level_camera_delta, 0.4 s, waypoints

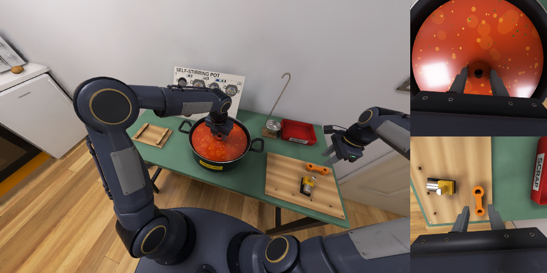R 512 502 299, -2 100 1, 32 -1 95, 36. L 66 497 420, 10 98 14, 84 0 -55, 43. Base. Camera 611, 0 77 64, 100 0 0

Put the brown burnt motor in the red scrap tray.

R423460521501500504504 L471435502500500500488 B500500500
